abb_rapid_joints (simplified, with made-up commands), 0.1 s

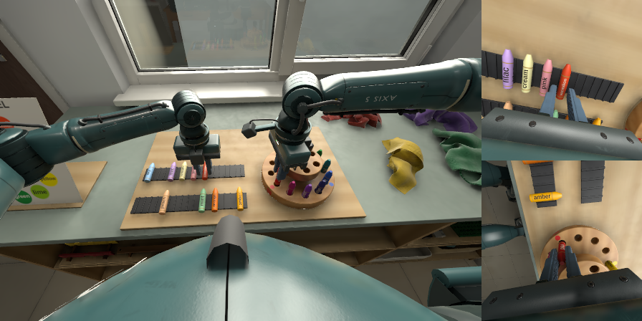R joints 100 38 -103 117 -85 80 -20, 384 -118 102, 0 1 -100, 99 14 0, 14. L joints 75 29 -83 99 77 -91 70, 447 88 42, 0 -1 -100, 1 -100 1, 21. Torso joints 281. Base. Head -3 49. Camera 108 -4 467, 66 -3 -75, -5 -100 0
T_ROB_R: MoveAbsJ [100.4,38.1,-103.1,117.2,-85.4,79.9,-20.5], v10, fine, tool0;
T_ROB_R: g_MoveTo 14.5;
T_ROB_L: MoveAbsJ [75.3,29.2,-83.4,99.3,77.4,-91.1,69.7], v10, fine, tool0;
T_ROB_L: g_MoveTo 21.4;
Set_torso [281.3];
Set_base [0.0,0.0,0.0];
Set_head [-2.9,48.7];

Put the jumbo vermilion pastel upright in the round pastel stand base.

T_ROB_R: MoveAbsJ [100.1,37.8,-105.0,117.1,-86.7,78.0,-20.3], v80, fine, tool0;
T_ROB_R: g_MoveTo 9.4;
T_ROB_L: MoveAbsJ [74.4,29.0,-83.9,99.0,76.4,-90.2,69.7], v80, fine, tool0;
Set_base [-0.1,0.1,0.0];
